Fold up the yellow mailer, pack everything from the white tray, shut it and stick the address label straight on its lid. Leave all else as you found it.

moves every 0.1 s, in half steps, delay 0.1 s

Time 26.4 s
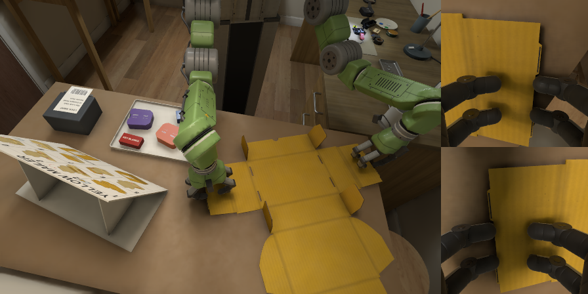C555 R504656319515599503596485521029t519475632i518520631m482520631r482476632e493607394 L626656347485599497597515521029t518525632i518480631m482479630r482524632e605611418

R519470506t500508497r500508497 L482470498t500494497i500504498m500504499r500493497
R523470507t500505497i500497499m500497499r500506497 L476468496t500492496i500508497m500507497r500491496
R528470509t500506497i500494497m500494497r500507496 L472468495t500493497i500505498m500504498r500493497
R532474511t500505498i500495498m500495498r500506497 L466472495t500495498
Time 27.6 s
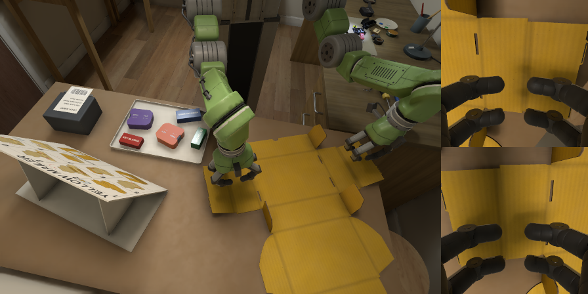C555 R519641323515599503596484522023t519480630i518519630m482519630r482481630e498602394 L612641343485599497597515521023t518520630i518481630m482481630r482519630e600603416

hold
L499498502
hold
hold
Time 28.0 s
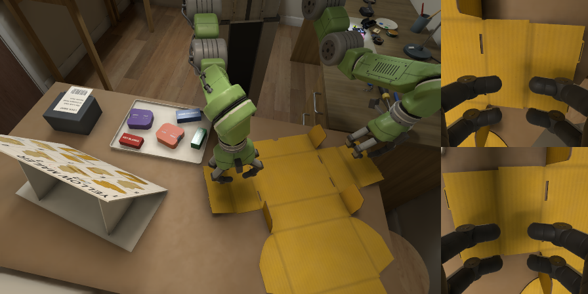C555 R519639323515599503596484522025t519480630i518520630m482520630r482480630e498601394 L611639343485599497597516521025t518521631i518480630m482480630r482520631e600602416

hold
R537492510498500508500t500495500i500505500m500505500r500495500e518488502 L506496462t500493500i500505500m500505500r500495500e509480465
R574486518497500516500t500489500i500511500m500511500r500490500 L511494422
R596482523496500518500t500486504i500515506m500515506r500485506 L514492399i500505500r500495500
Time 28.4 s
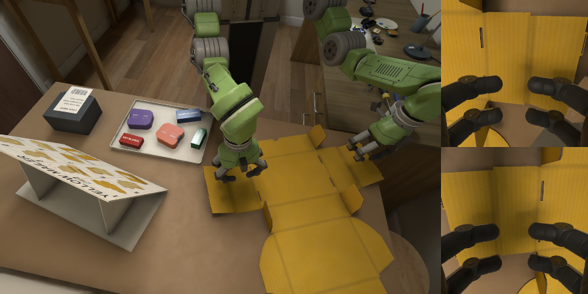C555 R526638324510599502597489522034t519475631i518525631m482525631r482475631e502599395 L612639336485599497597516521016t518516631i518483631m482483630r482517631e602598409

R597486524497500516500t500486511i500518514m500518514r500482514 L512496399496500501500t500497500i500505500m500505500r500495500
R592492526496500513500t500483515i500518515m500518515r500482515e546484502 L501494399487498500500t500498500i500505500m500505500r500495500
R588500533497500509500t500486511i500515509m500515509r500485509e542484507 L489494404482500498500t500498500i500505500r500495500
R586508539 L477492408475500498500t500497500i500505500m500505500r500495500
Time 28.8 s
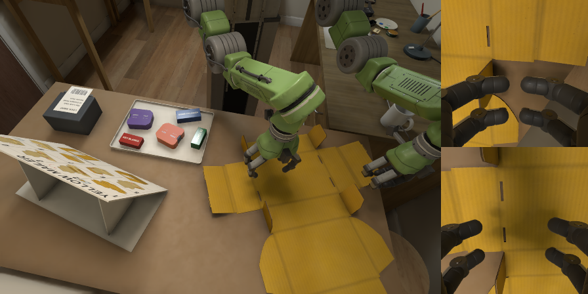C555 R545637329500600500598500522077t519454645i518547646m482547646r482453646e511596396 L613639314484598492596517520008t518512631i518489631m482488630r482512631e604593393

R584514540 L469494410471500499500t500496500i500505500m500505500r500495500
R572528536 L467504415471500499500t500496500i500505500m500505500r500495500
R561542531t500498499 L466520426475500498500t500496500i500505500m500505500r500495500
R541562522t500498500 L464540448481500500500t500496500i500503500
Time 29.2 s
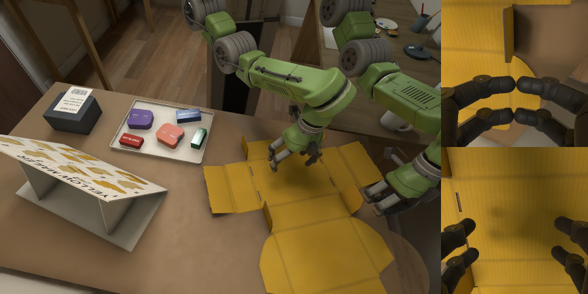C555 R561642336499600499598501522084t519451646i518550646m482550646r482450646e517599397 L607640297485596476597519517000t518508631i518494631m482493631r482507631e602591387

R523570514 L463556471487500500500t500498498i500503498m500503498r500496497
R508550507 L475542492t500497497i500506496m500506496r500493496
R501520504 L489516501t500498498i500505497m500504497r500495497
Li500504498m500504498
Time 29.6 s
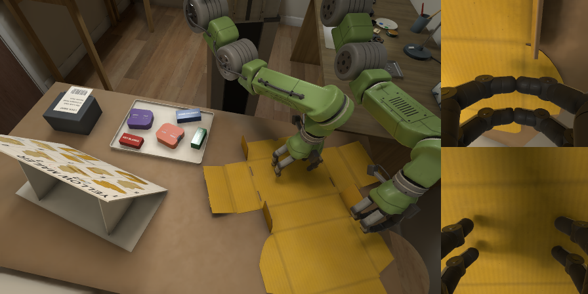C555 R564653338500600500598500522086t519449647i518550646m482550646r482450646e518604399 L602648292485595472597520516000t518507630i518495630m482494630r482505631e599593387

hold
L499498502r500496498
Lt500498499m500503498
R498500499
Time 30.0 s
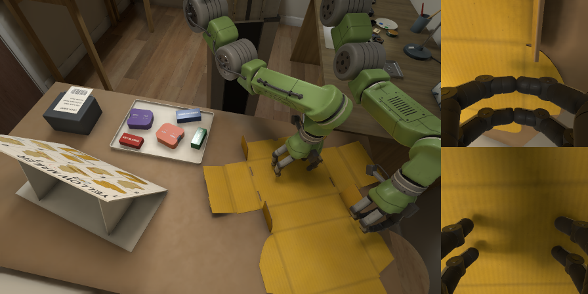C555 R564653338500600499598500522086t519449647i518550646m482550646r482450646e518605399 L602648293485595471597520516000t518507630i518495630m482493630r482506631e599593387

L497500501i500503498r500497498
Lt500499499
L499498502
hold
hold
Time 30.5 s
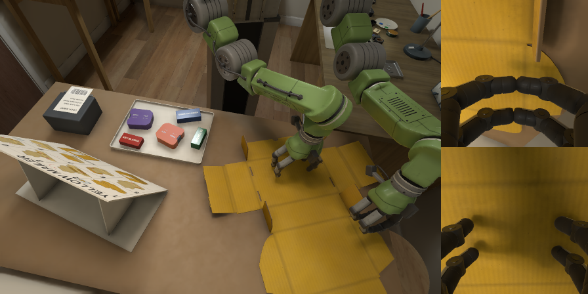C555 R564653338500600499598500522086t519449647i518550646m482550646r482450646e518605399 L602648292485595471597520516000t518508630i518495630m482493630r482506631e599593387

R500510500499500502500 L498500506
R500522500500500506500 L498502508m500502499
R499526502 L497504509
R499520502 L497504509i500502499r500498498
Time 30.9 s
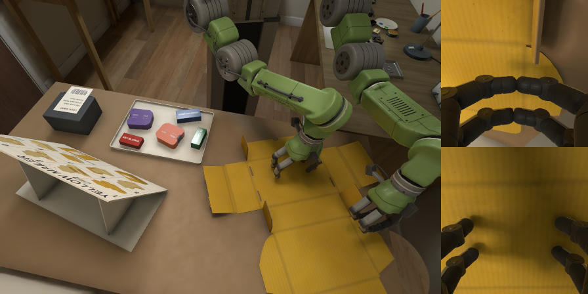C555 R564656338497600500598503522086t519449647i518550646m482550646r482450646e519605398 L602648293485595471597520516000t518508630i518495630m482493630r482506631e599594388

R499520502 L497506509
R497522501 L497506509
R497522501i500501501 L497502516
Ri500502501m500502501 L495496522
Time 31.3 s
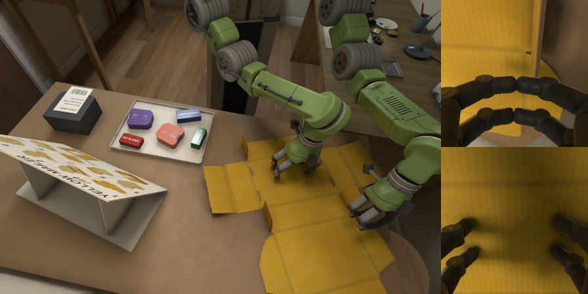C555 R565657338500600499598500522084t519449647i518549646m482549646r482450646e518606398 L601649295485594471597520516000t518508630i518495630m482493630r482506630e599596390

L496488526t500499499
Ri500502502r500500501 L494478525500500500500
Ri500503502m500503502 L493474534t500496497i500506496m500506496r500493496
Rm500504502r500501501 L490472543t500489492i500516488m500516488r500484488
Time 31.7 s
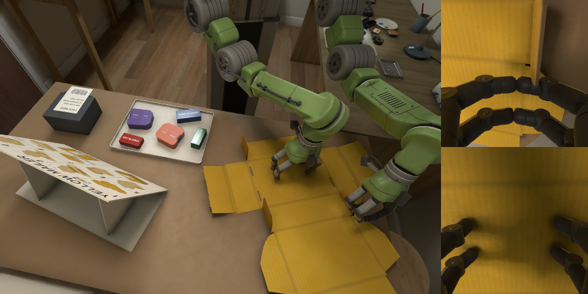C555 R565657338500600500597500522084t519449647i518549646m482548646r482449646e518606398 L600646300485594470597520515000t518508630i518495630m482493630r482506630e598600394

Ri500504501 L488476551t500484487i500523480m500523480r500476480
Ri500504501m500505501 L486486554i500523480m500523480r500477479
R496522501501502504500i500504501e504506499 L488494555t500489492i500518486m500518486r500482486e492518544
R497520501501502503500i500504501m500505500e499506502 L488502555t501493495i500512491m500513491r500488491
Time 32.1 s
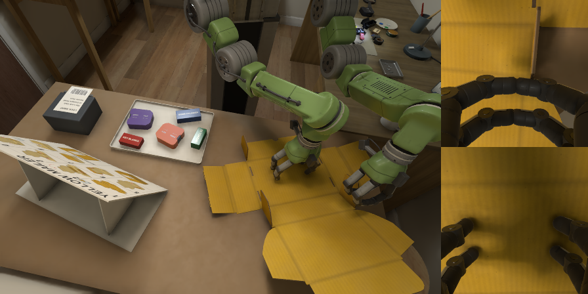C555 R565657338501600499597500522084t519449647i518549647m482549647r482450647e518606398 L598640309486594470597519515000t518506628i518496628m482494628r482505629e596604402

R497518501i500504501m500505500 L488510555t501498498i500506496m500507496r500493495
R497518503500502500500 L488516555t500502500i500500499m500500499r500500499
R497516503501502498500i500505500m500500499 L490520549t500504501i500498501m500498500r500502500
Rm500498500 L491522539
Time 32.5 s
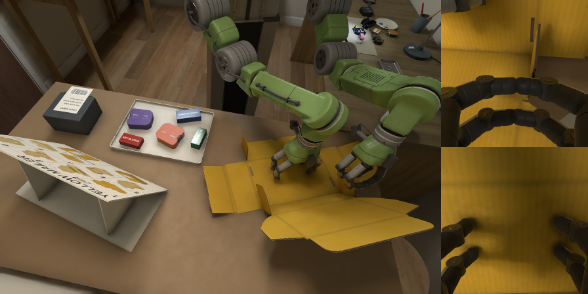C555 R564657338502600499598498522085t519449647i518550647m482554647r482450646e517607398 L596640320486594470597520515000t518508628i518495628m482493629r482506629e595609411

R497516503503500499500 L493520527t500497498i500508495m500508494r500492494
Rt500501500m500498500 L495518522504500501500t500490493i500517486m500518486r500482485
L494516525515500505500t500487491i500520482m500521482r500479481
Rt500502500r500502501 L492514531529500507500t500490493i500517486m500518486r500482485
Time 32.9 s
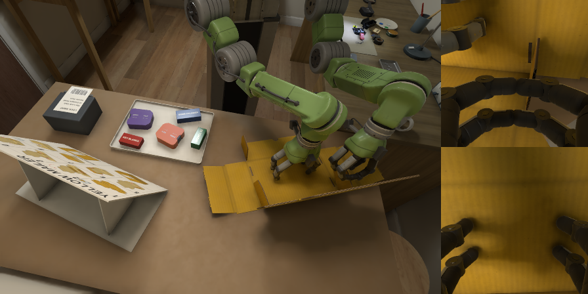C555 R565657338502600499598499522088t519449647i518553647m482551647r482449646e518607398 L595643326485595472597520516000t518507626i518496627m482494627r482505627e594610415

Rt500506500i500494500m500494500r500508501 L491512535535500507500t500494496i500512491m500512491r500487490
Rt500509500i500488500m500489500r500513501 L491508535535500507500t500506505i500494504m500494504r500505504
R497514503i500489500m500491500r500511501 L492508531533500509500i500493504r500506504
Rt500504500i500492500m500496500r500508501 L495504522531500508500m500494504
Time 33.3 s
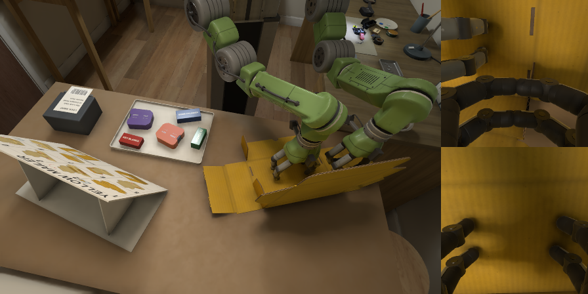C555 R564657337501600499598499521081t519453646i518550647m482544647r482451646e518606398 L593645334480598494596520520000t518509628i518494628m482492628r482506628e595605409

Rt500501500i500496500m500501500r500505501 L498506514527500507500t500501501i500497502r500504503
Rt500499500i500499500m500503500r500503501 L498508512522500505500t500499500m500500501
Rt500498500m500504500r500502501 L499508510514500502500t500498500i500501500r500501502
Rt500498500i500501500m500505500r500502501 Lt500496496i500507494m500507494r500497497
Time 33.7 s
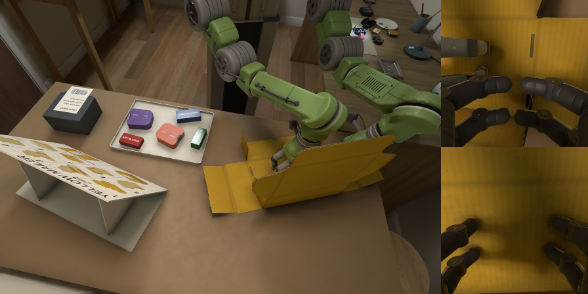C555 R564657337501600499598499521076t519454646i518546646m482543647r482451646e518607398 L592645337477597510595521524006t518511630i518490631m482488631r482507628e596599405

Rt500498500r500502501 Lt500489492i500517487m500517487r500487491
Rt500497500i500502500m500503500r500501501 Lt500484488i500523481m500523481r500481485
Ri500503500m500502500 Lt500488492i500518487m500519486r500482488
R494508504t500505500i500498500m500495500r500511500 Lt500493496i500513492m500513492r500487493
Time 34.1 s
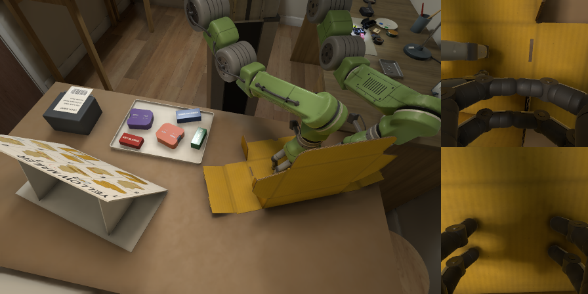C555 R564657337501600499598499521078t519452646i518546646m482547647r482450646e518607398 L592645337476596512595520524000t518506626i518495626m482493626r482505625e596599405

R477480507499500496500t500516499i500485499m500482498r500524498 Lt500497498i500508495m500508496r500492496
R458446513492500493500t500526496i500469495m500467494r500538493 Lt500501500i500502499m500503499r500498500
R439428518480498491500t500529492i500460490m500460489r500540484 Lt500504502i500496502m500497502r500504503
R426434526469498492500t500520492r500526486 Lt500505503i500494503m500496503r500505504
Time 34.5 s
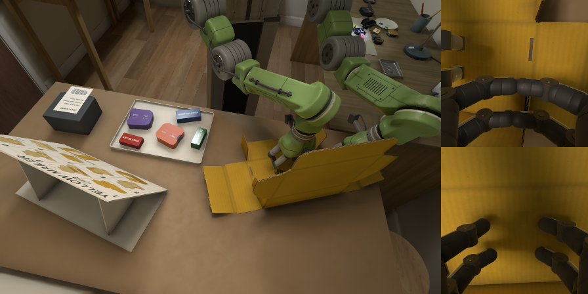C555 R557649339505600492597497522026t519477643i518519642m482517642r482485639e511608405 L592645337476597511595520524000t518509628i518495627m482492627r482505626e596599405

R417444529459500491500t500484497i500519496m500520496r500478498 Lt500503502i500495502r500505503
R417452529457500490500t500481495i500523492m500525492r500474497 Lt500495497i500507495m500508495r500496498
R447470520473500493500t500490492i500516492m500516493r500484497 Lt500486491i500518487m500518487r500486491
Rt500503491i500501493m500501493r500501495 Lt500484489i500522483m500522483r500482487
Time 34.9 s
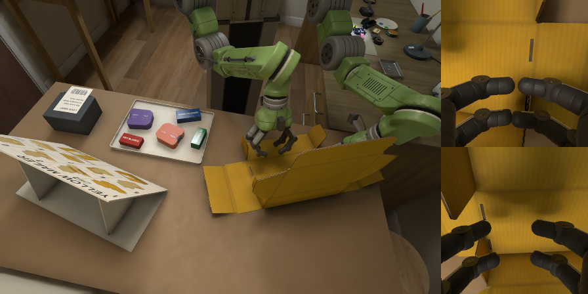C555 R543639344512594467597496523044t519468635i518528633m482528632r482472632e498614423 L592645337476596512595520524000t518507627i518495626m482493627r482505625e596599405

Rt500508496i500495498m500495498 Lt500488492i500517487m500518487r500484488
R500502500t500502501i500497499m500497499r500502499 Lt500493496i500512492m500512493r500489493
Rt500504499i500485495m500486495r500513495 Lt500497499i500507496m500507497r500494497
R499498502t500501499i500498500m500499500r500501500 L499498502500500500500t500502501i500501500m500501500r500500501
